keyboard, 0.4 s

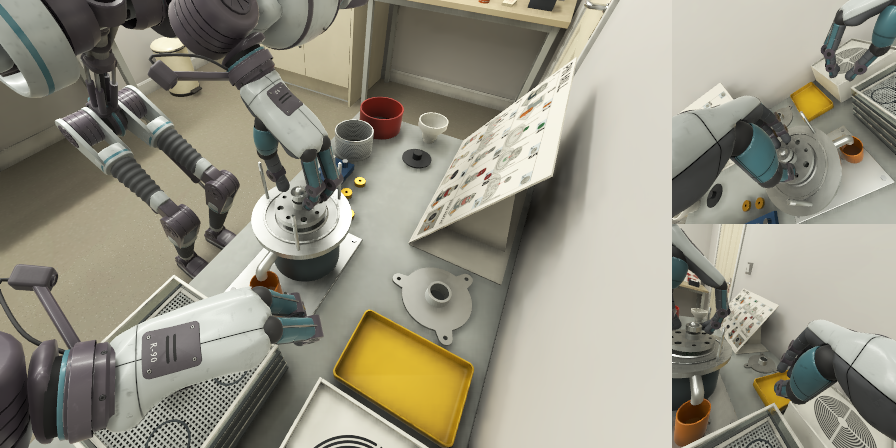R -62 360 135, 36 88 32, 89 -42 16, 15, tips 21 40 153, 30 76 154, 6 75 154. L -60 352 360, -1 100 -1, -87 0 50, 37, tips 21 -29 153, 34 -86 155, 9 -86 154. Base. Camera 540, 0 77 63, 100 -1 0

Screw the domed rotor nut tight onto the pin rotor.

L> s1 q20 x5 thumb 0 -3 1 index 0 5 0 middle 0 3 1
